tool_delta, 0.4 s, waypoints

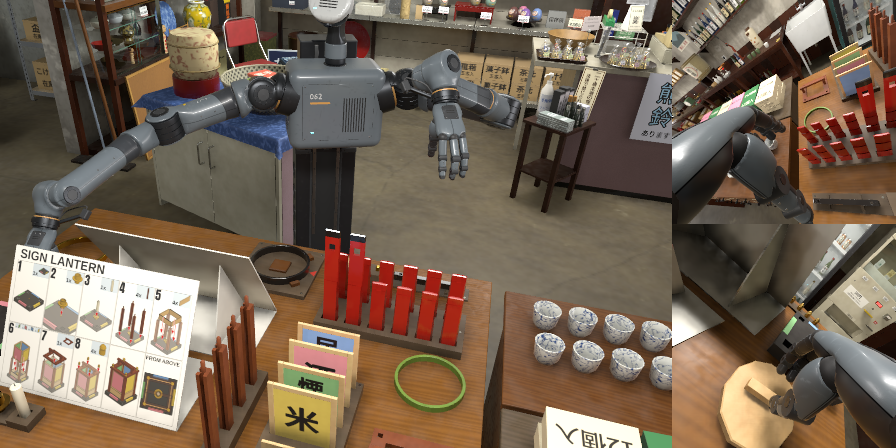R -696 885 1143, -1 100 -5, -16 -5 -99, 30, tips 17 24 123, 26 70 124, 6 70 125, -13 40 66. L 264 553 1217, 0 100 0, -17 0 99, 96, tips 17 13 122, 29 -106 123, 6 -107 125, -18 -107 121. Base. Camera 938, 2 51 86, 100 -4 0

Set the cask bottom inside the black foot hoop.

R505488517500500501499t500500500i500500500m500500500r500500500 L500500500 B500500500
